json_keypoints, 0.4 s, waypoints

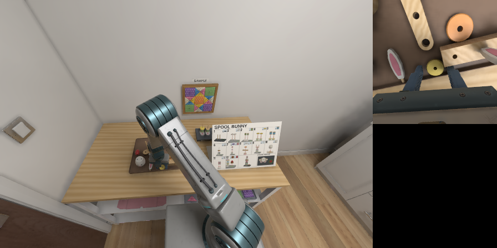R 426 274 779, -1 -1 -100, -12 -99 1, 48. Base. Camera 5 145 1562, 71 -5 -70, -7 -100 0
{"arm": {"points": [426.7, 275.1, 899.3, 429.8, 307.9, 779.0, 421.8, 240.0, 779.6]}, "base": [0.0, 0.0, 0.000]}

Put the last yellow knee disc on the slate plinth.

{"arm": {"points": [427.0, 275.3, 898.4, 427.7, 288.4, 778.3, 424.6, 260.2, 778.5]}}
